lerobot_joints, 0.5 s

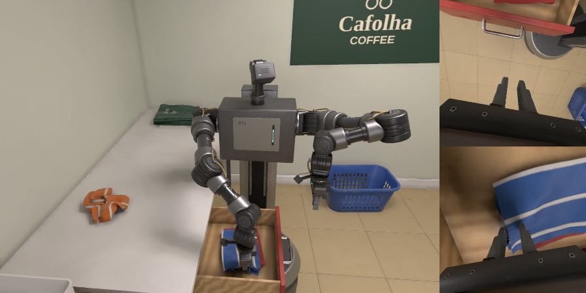R joints 84 -10 -125 58 -63 22 61, 512 -17 700, -21 -4 -98, -96 -18 21, 26. L joints 115 41 -114 143 -71 6 -81, 361 262 916, 0 -1 -100, -100 0 0, 20. Torso joints 670. Base. Camera 1410 82 1723, -87 -17 -46, -17 98 -4
{"right_j1.pos": 83.7, "right_j2.pos": -10.2, "right_j3.pos": -125.5, "right_j4.pos": 58.2, "right_j5.pos": -63.0, "right_j6.pos": 22.5, "right_j7.pos": 61.3, "right_grip.pos": 23, "left_j1.pos": 115.2, "left_j2.pos": 41.1, "left_j3.pos": -113.9, "left_j4.pos": 143.1, "left_j5.pos": -70.7, "left_j6.pos": 6.2, "left_j7.pos": -81.0, "left_grip.pos": 18, "t1.pos": 670.0, "forward.pos": 0.0, "left.pos": 0.0, "turn_left.pos": 0.0}

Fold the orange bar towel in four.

{"right_j1.pos": 84.5, "right_j2.pos": -7.9, "right_j3.pos": -123.9, "right_j4.pos": 62.3, "right_j5.pos": -59.4, "right_j6.pos": 13.7, "right_j7.pos": 63.5, "right_grip.pos": 23, "left_j1.pos": 115.2, "left_j2.pos": 41.1, "left_j3.pos": -113.9, "left_j4.pos": 143.1, "left_j5.pos": -70.7, "left_j6.pos": 6.2, "left_j7.pos": -80.9, "left_grip.pos": 18, "t1.pos": 670.0, "forward.pos": 0.0, "left.pos": 0.0, "turn_left.pos": 0.0}
